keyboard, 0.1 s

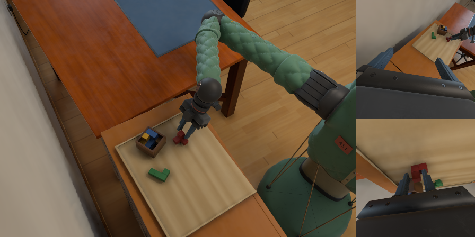R 25 1169 627, -40 87 -30, 60 0 -80, 33. L 208 905 118, -72 57 39, 48 2 88, 110. Camera 1216, 0 86 51, 100 0 0

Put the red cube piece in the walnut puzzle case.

R> x33
